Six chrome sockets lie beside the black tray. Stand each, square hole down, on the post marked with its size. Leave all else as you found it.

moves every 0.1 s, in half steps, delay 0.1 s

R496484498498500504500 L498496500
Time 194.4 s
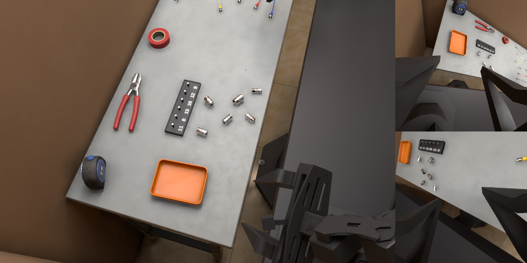C563 R527653418459582459472531591066 L509635286451574546536469588066

L496494501502502498500
L489494505503506492500
L484496514506516485500
L479500524507526475500
L481510540506544470500
L487518555502560466474
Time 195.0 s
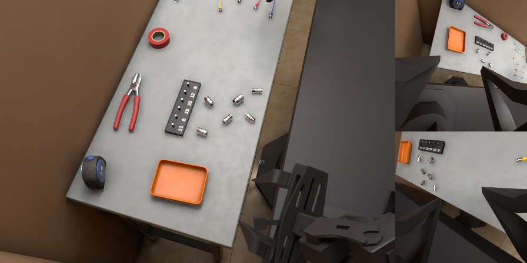C563 R527653418459582459472531591066 L508635288459576551539464585066

L493526570498576469500
L500530581495586473500
L505532587497592479500
L509532590498596484500
L513534592501598490500
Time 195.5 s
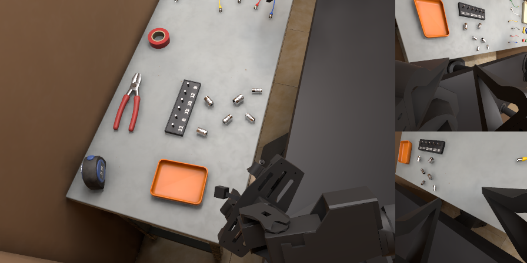C563 R527653418459582459472531591066 L508640300503580559566454559040

L513538590503598494500
L515540593506598497500
L516542595508598499500
L518542599512596501500
L519544603517596506500
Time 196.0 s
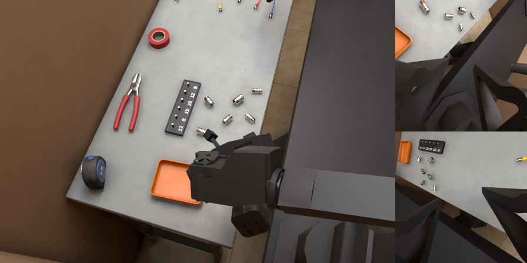C563 R527653418459582459472531591066 L511647316543578545586449506040

L523546608521596507500
L525546610525596507500
L526548612529594508500
L528548612533592508500
L529548610537590507500
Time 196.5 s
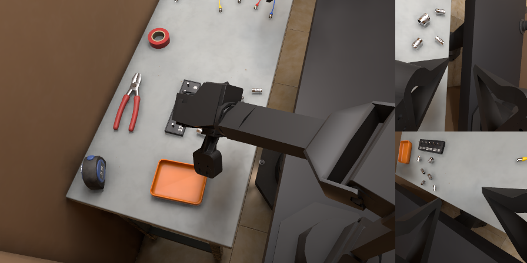C563 R527653418459582459472531591066 L516656335562575521572455447040

L531548609540590505500
L531550609542588503500
L529552610542586503500
L527552604540578503500
L527550592536568500500
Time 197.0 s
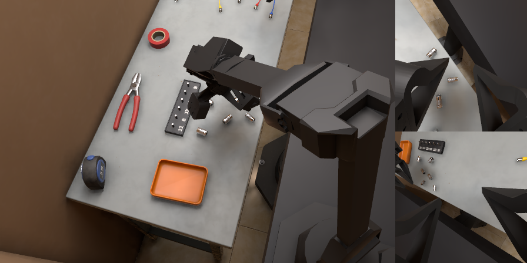C563 R527653418459582459472531591066 L521666355567574502528478407040

L521544571530552500500
L514536552520538498500
L508524533512522499500
hold
L502500512504506500500
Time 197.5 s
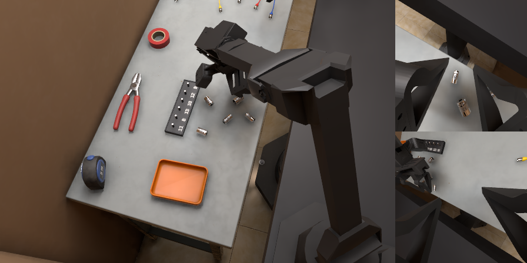C563 R527653418459582459472531591066 L525675367566574492494495400040

hold
L499492508
L499492508504502500500
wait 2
L489494507
L481498506
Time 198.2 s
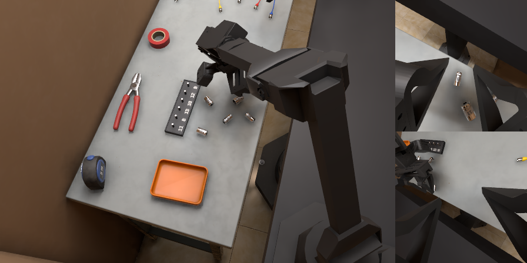C563 R527653418459582459472531591066 L525676368566574491492495400040

L471506504504500500500
L463514504
L465520506506498501500
L471522504
L481522504504498500500
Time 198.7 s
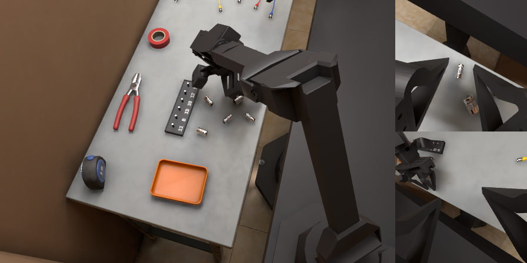C563 R527653418459582459472531591066 L522679368567574491491496400040

L490518503502498500486
L494512501
hold
hold
L498498504
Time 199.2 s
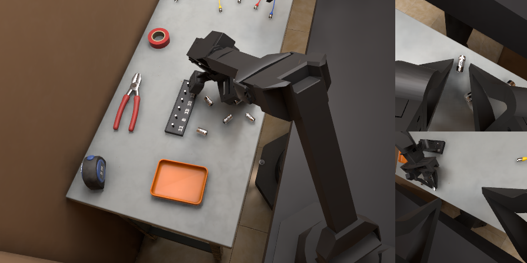C563 R527653418459582459472531591066 L520683367567574492492496400026

L498498504502500500483
hold
L498496504502500500495
hold
hold
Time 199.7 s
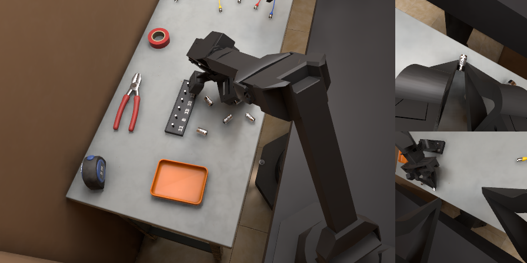C563 R527653418459582459472531591066 L520683367567574492492496400011

L495466505507500505500
L489436507513498510500
L473412503513496522500
L456392499513494538500
L437394490508492562500
L425404485502494581500
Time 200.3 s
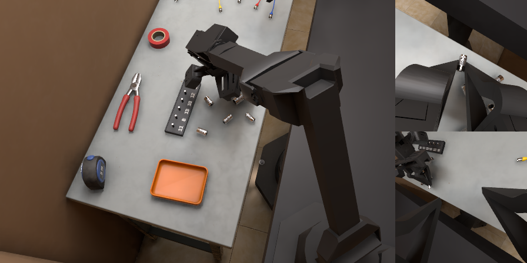C563 R527653418459582459472531591066 L517677366560580494494497400011

L418418480498496597500
L416426479497498602500
L414432477499500605500
L412434477501504607500
L408438477505508605500
